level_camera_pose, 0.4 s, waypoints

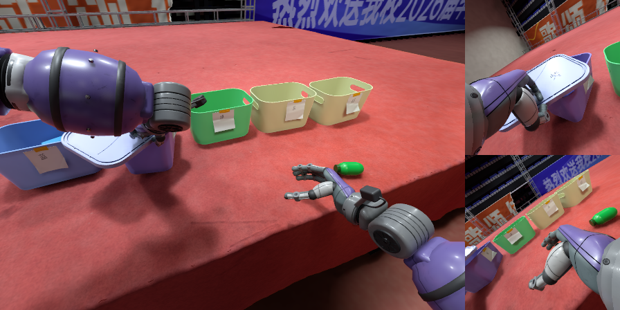R 156 380 361, -84 39 37, 40 0 91, 80, tips 15 -1 124, 21 94 125, 4 94 125, -13 95 122. L -216 309 444, -18 94 29, 81 30 -50, 2, tips 19 -34 107, 19 -57 107, 6 -45 62, -10 -43 56. Camera 477, 0 63 78, 100 0 0
R539595340416539537540500591080t500500500i500500500m500500500r500500500 L446577361482594529581530450002t500500500i500500500m500500500r500500500

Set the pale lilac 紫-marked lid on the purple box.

L451575373481597516597521489000t503477481i504520486
